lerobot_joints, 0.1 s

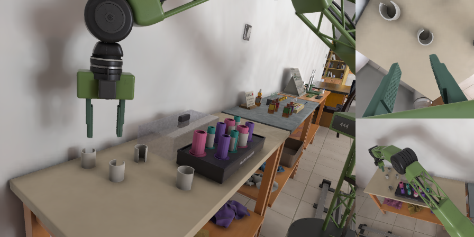R joints -5 61 57 0 62 90, 1112 89 127, 0 0 -100, -100 -7 0, 51. Torso joints 654. Base. Camera 1114 600 332, -30 -91 -29, -95 28 11
{"j1.pos": -4.8, "j2.pos": 61.4, "j3.pos": 56.7, "j4.pos": 0.2, "j5.pos": 61.9, "j6.pos": 90.5, "grip.pos": 49, "t1.pos": 653.7, "forward.pos": 0.0, "left.pos": 0.0, "turn_left.pos": 0.0}

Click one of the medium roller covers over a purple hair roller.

{"j1.pos": -4.3, "j2.pos": 61.1, "j3.pos": 61.0, "j4.pos": 0.2, "j5.pos": 57.8, "j6.pos": 95.2, "grip.pos": 49, "t1.pos": 653.6, "forward.pos": -0.2, "left.pos": -0.2, "turn_left.pos": 0.0}
